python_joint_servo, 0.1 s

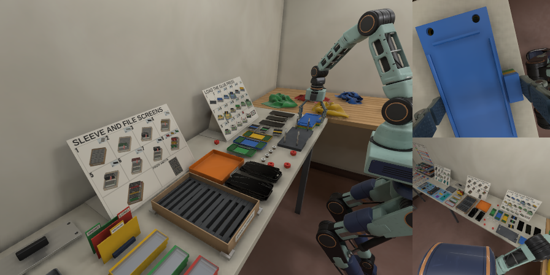R joints 29 27 -10 110 7 44 49, 399 -274 853, 1 0 -100, -100 2 -1, 111. Torso joints 280. Base. Camera 159 1088 1360, 55 -71 -44, -80 -59 -5
arm.servo_j([0.504, 0.466, -0.168, 1.916, 0.117, 0.761, 0.849])
arm.gripper.move(0.111)
torso.move(0.280)
base.move(0.000, 0.000, 0.000)

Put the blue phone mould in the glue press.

arm.servo_j([0.502, 0.449, -0.171, 1.914, 0.114, 0.779, 0.851])
arm.gripper.move(0.102)
